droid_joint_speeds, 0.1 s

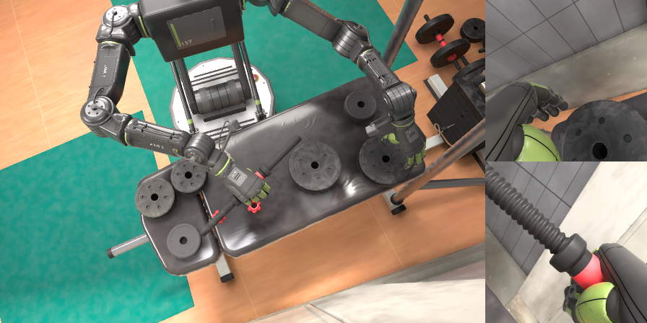R joints 97 20 -91 78 70 -35 39, 645 63 227, 25 33 -91, 77 51 39, 0, tips 12 58 113, 20 39 68, 5 38 68, -8 32 66, -18 31 64. L joints 61 46 -29 66 41 -85 21, 612 482 120, -9 -4 -100, -92 -39 10, 86, tips 15 4 124, 21 -97 125, 4 -97 125, -12 -98 122, -28 -98 106. Torso joints 214. Base. Camera 901 38 1268, -33 -1 -95, 26 96 -10

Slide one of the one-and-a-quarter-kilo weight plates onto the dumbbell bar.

[0.00, 0.01, 0.00, 0.03, -0.02, -0.01, 0.03, 1.00, 0.000, 0.000, 0.000, 0.000, 0.000, 0.000, 0.000, 0.000, 0.000, 0.000, 0.000, 0.000, 0.000, 0.000, 0.000, 0.00, 0.00, 0.00, 0.00, 0.00, 0.00, 0.00, 0.10, 0.000, 0.000, 0.000, 0.000, 0.000, 0.000, 0.000, 0.000, 0.000, 0.000, 0.000, 0.000, 0.000, 0.000, 0.000, 0.000, 0.000, 0.000, 0.00]
